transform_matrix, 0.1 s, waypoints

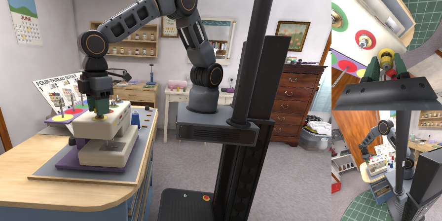R 429 288 234, 0 0 -100, -83 56 -1, 37. Base. Camera 179 744 406, 8 -94 -33, -99 -10 5
matrix: -0.564 -0.825 0.003 0.429 -0.825 0.564 -0.005 0.288 0.002 -0.005 -1.000 0.234; gripper: 0.037
base: 0.000 0.000 0.000

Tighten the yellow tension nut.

matrix: -0.126 -0.992 -0.003 0.428 -0.992 0.126 -0.003 0.288 0.003 0.002 -1.000 0.234
base: 0.000 0.000 -0.001
